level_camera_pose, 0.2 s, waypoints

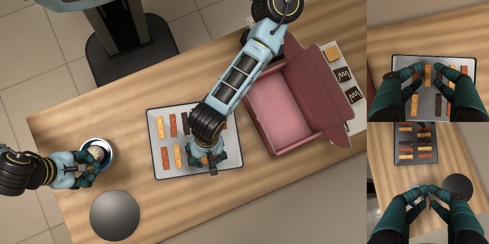R -226 884 1, 44 90 5, 10 0 -100, 0, tips 19 -6 130, 19 7 130, -19 12 132, -19 -10 132. L 71 976 32, 5 94 -32, -98 0 -18, 21, tips 19 19 131, 19 -19 131, -19 -19 131, -19 19 131. Base. Camera 1060, 1 99 13, 100 -1 0
R444721250544590505510500400000t500500500i500500500m500500500r500500500 L518744258505594468402500482021t500500500i500500500m500500500r500500500 B500500500

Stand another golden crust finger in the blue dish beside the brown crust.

R443723250544590504510500400000t500502499i500497498m500493498r500508497 L518746258506594467402500482022
